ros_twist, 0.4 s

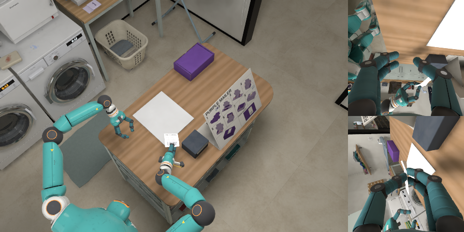R 568 -62 1095, 85 26 -46, -45 -10 -89, 0, tips 0 -5 144, 12 7 146, -12 7 148. L 536 199 1071, -10 -53 -84, 98 -20 0, 30, tips 0 24 145, 12 -23 146, -12 -23 146. Base. Camera 38 -419 2575, 41 26 -87, 48 -88 -4

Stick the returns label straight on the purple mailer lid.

right_twist: {linear: {x: -0.135, y: 0.171, z: 0.035}, angular: {x: -0.19, y: 0.27, z: -0.89}}
right_gripper: {position: 0.000}
right_thumb: {thumb_x: 0.000, thumb_y: 0.000, thumb_z: 0.000}
right_index: {index_x: 0.000, index_y: -0.003, index_z: -0.003}
right_middle: {middle_x: 0.000, middle_y: 0.000, middle_z: 0.000}
left_twist: {linear: {x: 0.000, y: 0.000, z: 0.000}, angular: {x: 0.00, y: 0.00, z: 0.00}}
left_gripper: {position: 0.030}
left_thumb: {thumb_x: 0.000, thumb_y: 0.000, thumb_z: 0.000}
left_index: {index_x: 0.000, index_y: 0.000, index_z: 0.000}
left_middle: {middle_x: 0.000, middle_y: 0.000, middle_z: 0.000}
cmd_vel: {linear: {x: 0.000, y: 0.000}, angular: {z: 0.000}}
